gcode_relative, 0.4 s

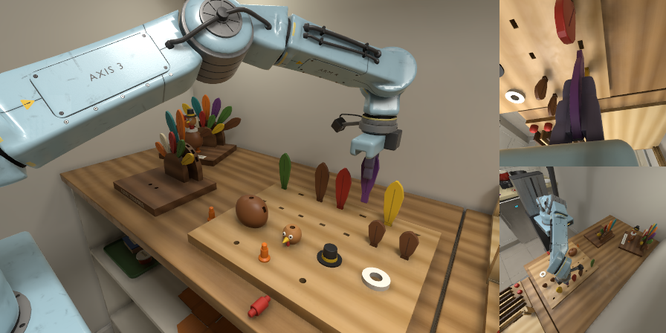R 708 -238 132, 1 0 -100, 100 0 1, 6. Base. Camera 144 -400 363, 69 62 -38, 66 -75 -1

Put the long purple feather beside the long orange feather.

G91 G1 X-10.0 Y30.5 Z88.4 A3.3 B0.3 C-0.5 S0.0
